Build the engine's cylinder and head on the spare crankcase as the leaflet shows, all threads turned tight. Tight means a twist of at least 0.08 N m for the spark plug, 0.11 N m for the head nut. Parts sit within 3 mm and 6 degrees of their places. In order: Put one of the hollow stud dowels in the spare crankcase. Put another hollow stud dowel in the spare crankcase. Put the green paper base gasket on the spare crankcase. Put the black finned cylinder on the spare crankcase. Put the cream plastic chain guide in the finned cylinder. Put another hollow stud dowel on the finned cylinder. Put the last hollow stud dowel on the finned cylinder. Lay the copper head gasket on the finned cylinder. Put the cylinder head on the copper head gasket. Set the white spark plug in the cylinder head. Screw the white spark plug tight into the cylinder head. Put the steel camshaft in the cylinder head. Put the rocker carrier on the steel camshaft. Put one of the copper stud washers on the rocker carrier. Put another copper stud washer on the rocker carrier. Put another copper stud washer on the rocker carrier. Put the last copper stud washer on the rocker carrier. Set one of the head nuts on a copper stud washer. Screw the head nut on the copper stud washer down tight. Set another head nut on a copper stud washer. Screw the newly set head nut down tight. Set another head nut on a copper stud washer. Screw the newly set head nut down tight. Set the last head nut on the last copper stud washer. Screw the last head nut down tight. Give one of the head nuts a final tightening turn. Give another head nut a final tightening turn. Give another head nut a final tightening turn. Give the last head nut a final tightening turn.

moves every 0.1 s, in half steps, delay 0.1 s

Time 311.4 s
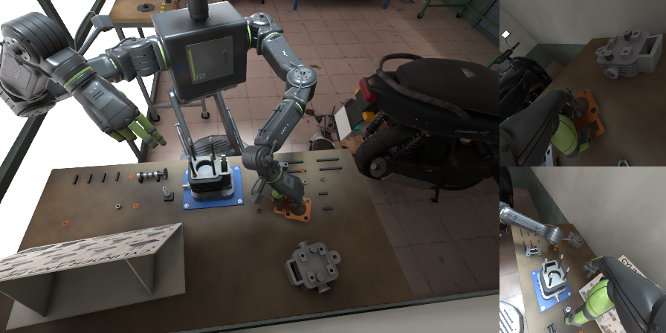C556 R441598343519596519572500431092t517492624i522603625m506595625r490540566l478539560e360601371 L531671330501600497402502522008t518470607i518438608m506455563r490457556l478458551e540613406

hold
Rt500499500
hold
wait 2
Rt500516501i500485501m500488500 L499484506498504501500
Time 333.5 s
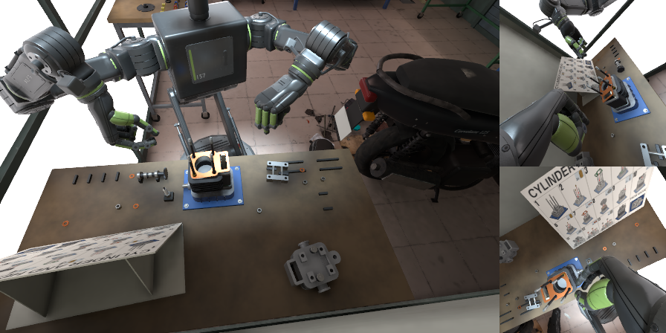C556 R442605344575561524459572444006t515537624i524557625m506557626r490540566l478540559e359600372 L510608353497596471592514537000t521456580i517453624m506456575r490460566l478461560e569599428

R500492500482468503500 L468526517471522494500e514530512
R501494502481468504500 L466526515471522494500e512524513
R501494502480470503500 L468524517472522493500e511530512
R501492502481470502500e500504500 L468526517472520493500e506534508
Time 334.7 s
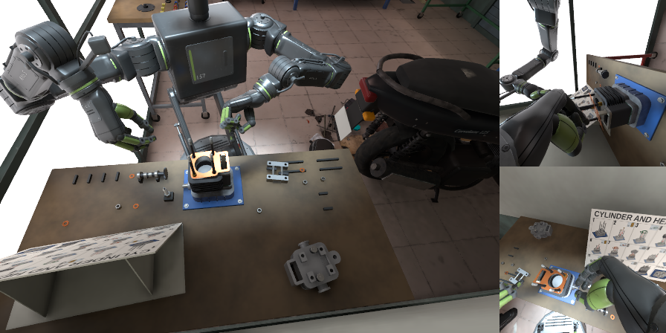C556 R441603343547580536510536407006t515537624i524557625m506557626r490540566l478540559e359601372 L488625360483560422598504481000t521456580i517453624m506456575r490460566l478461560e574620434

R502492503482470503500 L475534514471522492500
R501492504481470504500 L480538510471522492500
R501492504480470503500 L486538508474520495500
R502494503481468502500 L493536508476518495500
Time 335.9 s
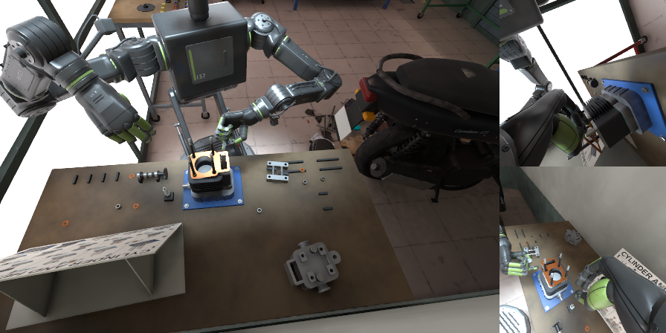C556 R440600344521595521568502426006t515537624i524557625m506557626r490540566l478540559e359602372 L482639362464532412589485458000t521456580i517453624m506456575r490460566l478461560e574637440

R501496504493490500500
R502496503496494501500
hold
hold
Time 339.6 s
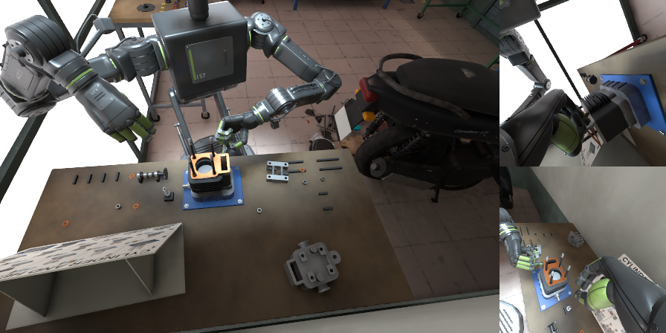C556 R440600344519597519572499431006t515537624i524557625m506557626r490540566l478540559e359602372 L482639358464533412589485458000t521456580i517454624m506456575r490460566l478461560e572635438

L500500513i500498501
L498498514
L498498514i500501500
L500498513
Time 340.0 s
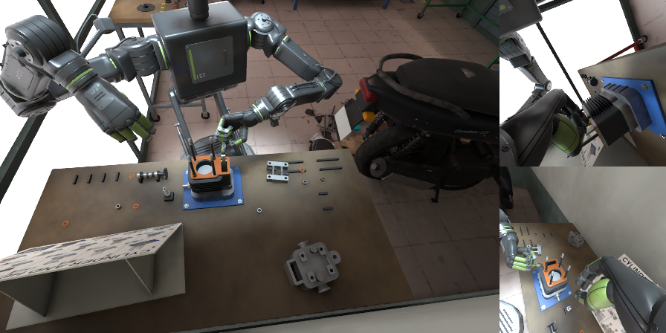C556 R440600344519597519572499431006t515537624i524557625m506557626r490540566l478540559e359602372 L482639361464532412589485458000t521456580i517452625m506456575r490460566l478461560e573636439

L500498513
L500498513
L500498510
hold
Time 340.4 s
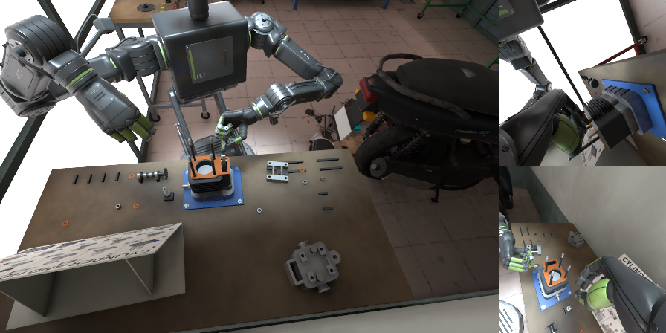C556 R440600344519597519572499431006t515537624i524557625m506557626r490540566l478540559e359602372 L482639363464533412589485458000t521456580i517452625m506456575r490460566l478461560e574636440

L501498504
hold
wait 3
L504488512
L508480521
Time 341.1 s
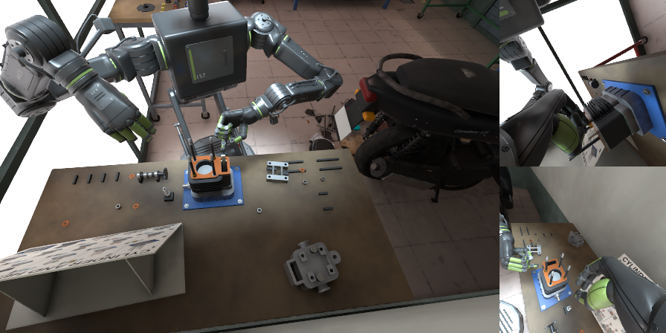C556 R440600344519597519572499431006t515537624i524557625m506557626r490540566l478540559e359602372 L482639364464533412589485458000t521456580i517452625m506456575r490460566l478461560e574636441

L512468533
L514462539
L513462540
L512466536
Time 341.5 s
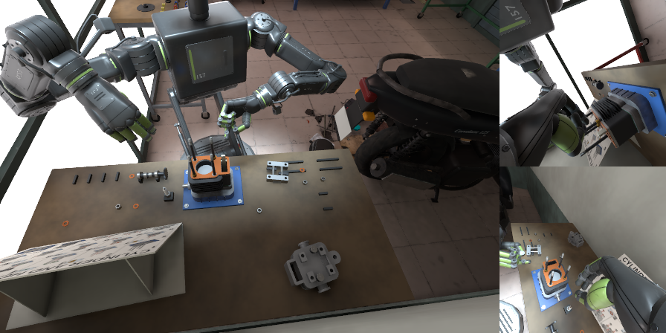C556 R440600344519597519572499431006t515537624i524557625m506557626r490540566l478540559e359602372 L484633370464533412589485458000t521456580i517452625m506456575r490460566l478461560e577633444

L507480522
hold
L501498502
hold
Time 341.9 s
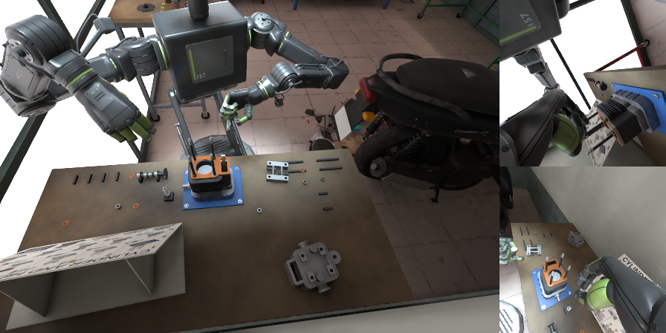C556 R440600344519597519572499431006t515537624i524557625m506557626r490540566l478540559e359602372 L485629374464533412589485458000t521456580i517452625m506456575r490460566l478461560e580630447

hold
Lt500500508i499491502
Lt498508529i497473504
Lt496532543i498454502
Lt495551534i498453497l501500500
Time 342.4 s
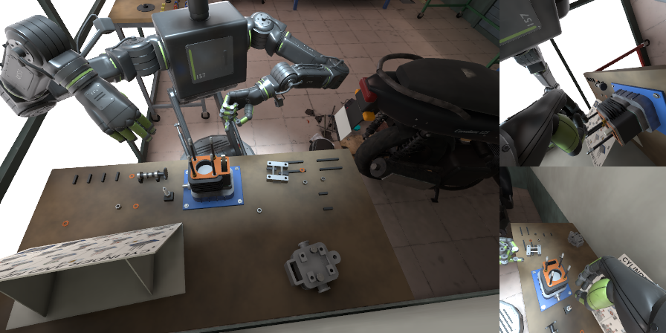C556 R440600344519597519572499431006t515537624i524557625m506557626r490540566l478540559e359602372 L486629374464533412589485458000t520456591i516442627m506456575r490460566l478461560e580630447

Lt497546515i501468495
Lt499529499
hold
Lt499505499
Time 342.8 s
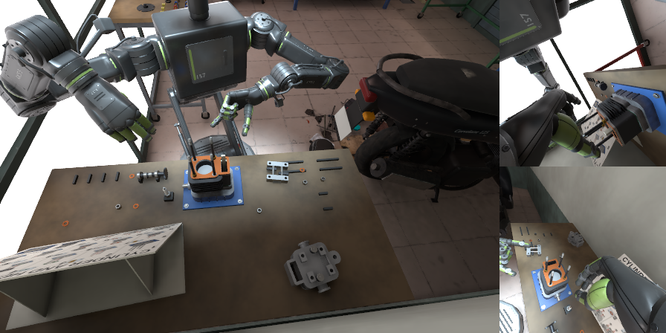C556 R440600344519597519572499431006t515537624i524557625m506557626r490540566l478540559e359602372 L486629374464533412589485458067t516507624i515396624m506456575r490460566l478461560e580630447

hold
hold
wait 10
R500498503500498500500 L510494503501494504500
R501500504499498498500 L521492502503488508500
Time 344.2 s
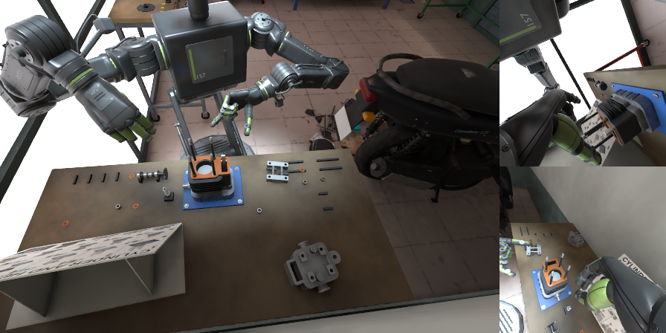C556 R440600344519597519572499431006t515537624i524557625m506557626r490540566l478540559e359602372 L486629374464533412589485458072t515512623i516394624m506456575r490460566l478461560e580630447

R502498503499498498500 L534490502507482512500
L540486503509476516500
L546484501510472517500
R501498504 L547484500510472517500
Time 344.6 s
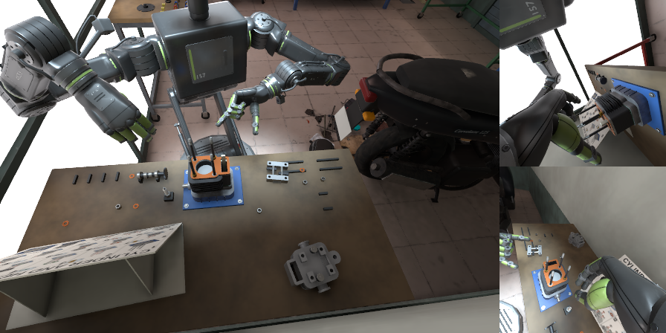C556 R440600344519596518573499432006t515537624i524557625m506557626r490540566l478540559e359602372 L492628374473535410595494470072t515512623i516394624m506456575r490460566l478461560e582630453

L549484498510470517500
L550484500510470517500e512488536
L550484500512470519500e510488533
L549484498512470519500e508490527
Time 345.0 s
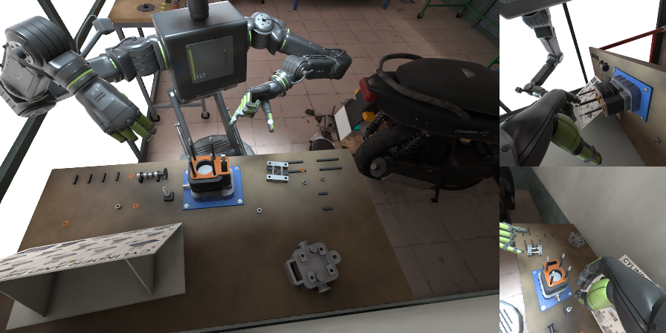C556 R440600344519596518573499432006t515537624i524557625m506557626r490540566l478540559e359602372 L503625373489540409599508491072t515512623i516394624m506456575r490460566l478461560e585628461

L549484498512470519500
L549482498510470517500
L549482498510470517500
L549484498512470519500
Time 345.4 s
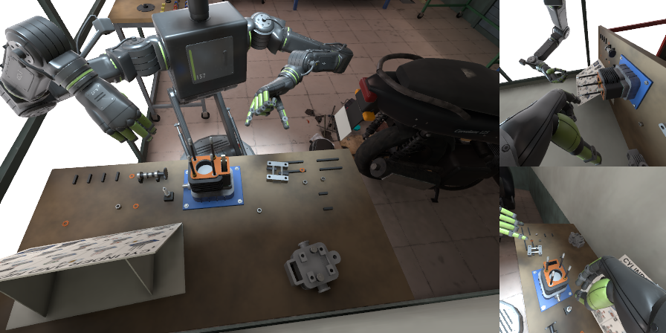C556 R440600344519596518573499432006t515537624i524557625m506557626r490540566l478540559e359602372 L514622372503547412596522515072t515512623i516394624m506456575r490460566l478461560e587626466

L549484498512470519500
L550484497512470516500
L550482497510470517500
L549482496512470519500
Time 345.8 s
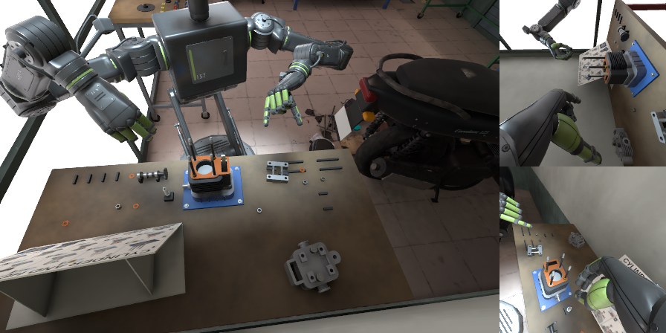C556 R440600344519596518573499432006t515537624i524557625m506557626r490540566l478540559e359602372 L526619371515557419587531538072t515512623i516394624m506456575r490460566l478461560e587625469

L548484497512470519500
L548482497510470517500
L550482497510472517500
L550482497510472517500
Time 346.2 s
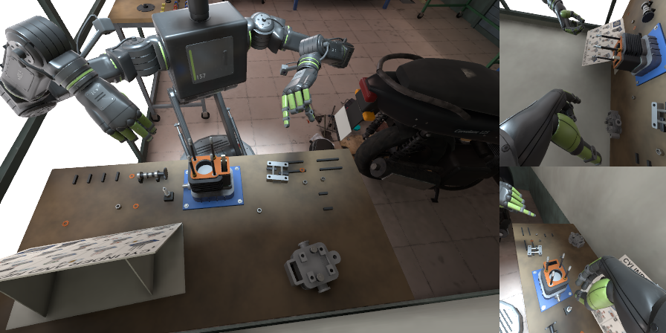C556 R440600344519596518573499432006t515537624i524557625m506557626r490540566l478540559e359602372 L537616370524566429571538560072t515512623i516394624m506456575r490460566l478461560e587624469

L550484497512470516500
L548484497512470516500
L549484496512470519500
L550482497512470519500
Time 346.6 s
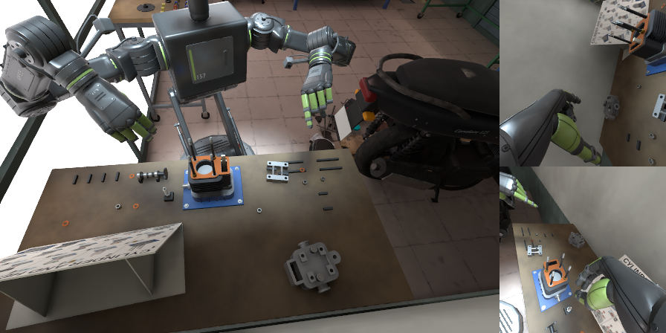C556 R440600344519596518573499432006t515537624i524557625m506557626r490540566l478540559e359602372 L548613369529576442551539577072t515512623i516394624m506456575r490460566l478461560e588621467

L550484497510470517500
L549482496510470517500
L552482496512470516500
L552484496512470516500
